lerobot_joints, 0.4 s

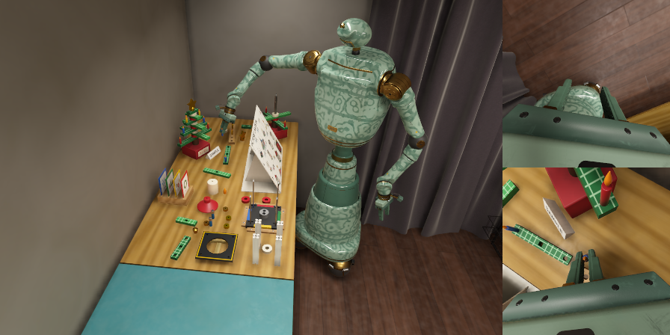R joints 46 79 -86 71 -80 25 -21, 400 -619 874, 44 -3 -90, -8 -100 -1, 10. L joints -21 28 -39 65 9 -46 -28, 25 339 578, -5 19 -98, 100 2 -4, 54. Torso joints 435. Base. Camera 1628 948 1954, -57 -60 -56, -73 68 0
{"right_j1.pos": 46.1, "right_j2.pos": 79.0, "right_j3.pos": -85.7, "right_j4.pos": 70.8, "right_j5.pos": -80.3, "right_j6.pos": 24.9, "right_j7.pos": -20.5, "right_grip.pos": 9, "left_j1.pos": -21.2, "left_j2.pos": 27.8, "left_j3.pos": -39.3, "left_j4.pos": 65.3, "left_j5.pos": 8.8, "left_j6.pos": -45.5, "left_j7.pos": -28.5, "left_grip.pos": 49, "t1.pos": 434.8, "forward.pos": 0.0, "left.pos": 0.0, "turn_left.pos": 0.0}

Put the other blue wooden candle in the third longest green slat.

{"right_j1.pos": 40.7, "right_j2.pos": 77.8, "right_j3.pos": -79.5, "right_j4.pos": 68.7, "right_j5.pos": -65.2, "right_j6.pos": 30.3, "right_j7.pos": -54.3, "right_grip.pos": 0, "left_j1.pos": -21.2, "left_j2.pos": 27.8, "left_j3.pos": -39.4, "left_j4.pos": 65.3, "left_j5.pos": 8.8, "left_j6.pos": -45.5, "left_j7.pos": -28.5, "left_grip.pos": 49, "t1.pos": 434.8, "forward.pos": 0.1, "left.pos": 0.2, "turn_left.pos": 0.0}
